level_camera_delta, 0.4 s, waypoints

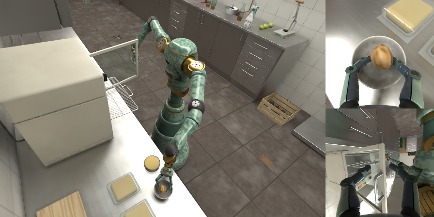R -148 772 1290, 13 34 -93, 99 0 14, 29, tips 0 -20 96, 0 20 97. L 77 817 325, -16 68 -72, -98 0 21, 26, tips 0 23 96, 0 -14 97. Camera 844, 6 70 71, 100 -9 0

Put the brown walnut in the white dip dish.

R500500500500500500499t500500500i500500500 L500496501500500500504t500504500i500497500
